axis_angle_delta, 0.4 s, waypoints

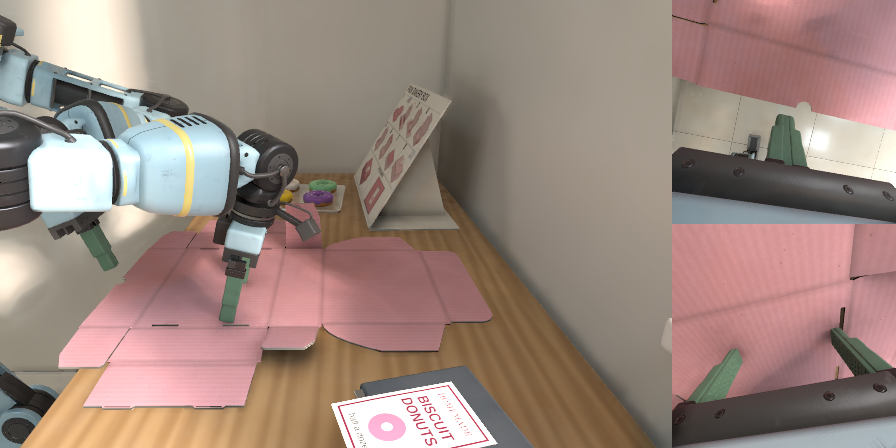R 578 -78 17, -25 0 -97, 0 -100 0, 109. L 355 12 27, 35 0 -94, 0 -100 0, 0. Base. Camera 714 -726 368, 2 94 -35, 100 -2 0

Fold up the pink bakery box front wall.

right position: 0.0 -0.1 -1.0; rotation: -0.98 0.03 -0.18 1.8; gripper: 11.0
left position: 0.0 -0.1 -0.8; rotation: -0.14 0.87 -0.48 0.5
